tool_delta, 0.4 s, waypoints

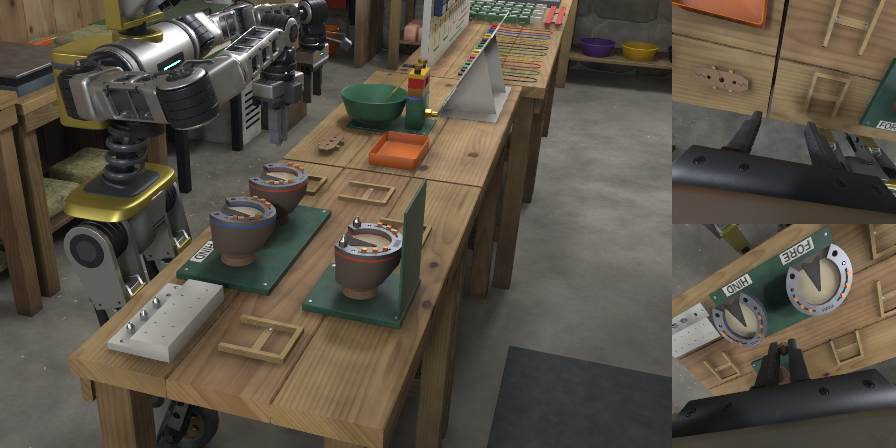R -103 537 1471, -1 100 0, 51 0 86, 13. L -49 590 1931, 0 100 0, -34 0 -94, 60. Base. Camera 1653, 1 44 90, 100 -2 0

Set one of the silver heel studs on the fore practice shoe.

R531552490499500420487 L500500500500501500500 B500500500
